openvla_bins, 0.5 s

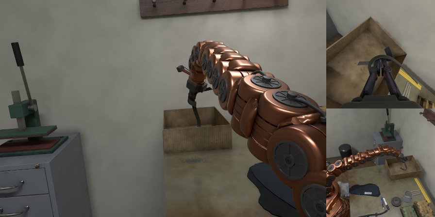R 132 -50 1204, -6 55 83, 67 -59 44, 1. Camera 1134, -8 -98 -21

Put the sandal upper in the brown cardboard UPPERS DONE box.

135 206 144 105 131 124 1
